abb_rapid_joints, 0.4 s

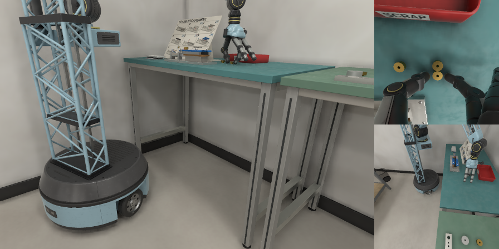R joints 60 47 1 86 -1 47 56, 449 -653 873, 0 0 -100, -43 -90 0, 34, tips 0 -28 175, 30 126 156, 0 29 178, -30 126 156. Torso joints 479. Base. Camera -734 -1065 951, 81 47 -35, 50 -86 1
MoveAbsJ [59.6,46.5,0.6,86.2,-0.5,47.1,56.5], vmax, fine, tool0;
g_MoveTo 34.1;
Set_thumb [0.0,-28.3,175.5];
Set_index [30.3,125.8,155.8];
Set_middle [0.0,29.0,177.9];
Set_ring [-30.3,125.7,155.8];
Set_torso [479.3];
Set_base [0.0,0.0,0.0];

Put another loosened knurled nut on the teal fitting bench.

MoveAbsJ [59.6,46.5,0.6,86.4,-0.5,46.9,56.5], vmax, fine, tool0;
g_MoveTo 26.6;
Set_thumb [0.0,-21.8,172.7];
Set_index [30.3,122.0,159.2];
Set_middle [0.0,15.4,172.6];
Set_ring [-30.3,121.3,159.7];
Set_base [0.0,-0.1,0.0];
